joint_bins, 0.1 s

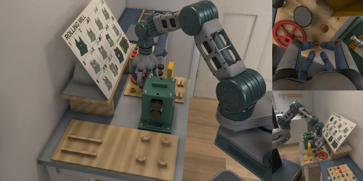R joints -65 67 44 83 -5 55 -115, 579 155 54, -4 5 -100, -45 89 6, 29, tips 0 -24 157, 25 0 158, 0 24 158, -24 0 158. Torso joints 593. Base. Camera -187 835 849, 60 -49 -63, -63 -77 0

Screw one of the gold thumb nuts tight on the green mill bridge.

128 128 128 128 128 128 128 46 128 128 128 128 128 128 128 128 128 128 128 128 128 128 128 128
